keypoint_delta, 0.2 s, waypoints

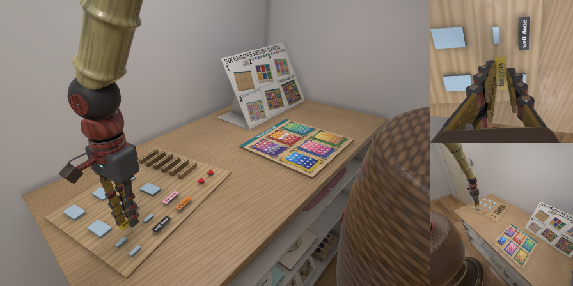R -213 420 434, -1 100 1, 83 1 -56, 16. Base. Camera 489, -2 49 87, 100 5 0

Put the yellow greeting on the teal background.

R538494539504501498496501502 B500500500
